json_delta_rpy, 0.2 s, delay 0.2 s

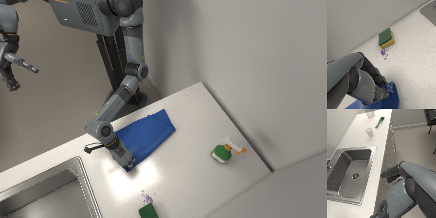R 477 -66 1264, 33 69 -65, 61 -68 -41, 96, tips 17 -13 122, 29 106 124, 6 107 125, -18 107 121. L 615 356 967, 2 4 -100, -44 -90 -4, 0, tips 15 -36 124, 24 -51 125, 6 -52 125, -13 -48 121. Camera 781 560 1890, -47 -11 -88, -28 96 3

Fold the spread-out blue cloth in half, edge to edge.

{"left": {"position": {"x": 8.4, "y": 13.5, "z": 0.9}, "rotation": {"roll": -1.3, "pitch": 0.6, "yaw": -2.6}}}
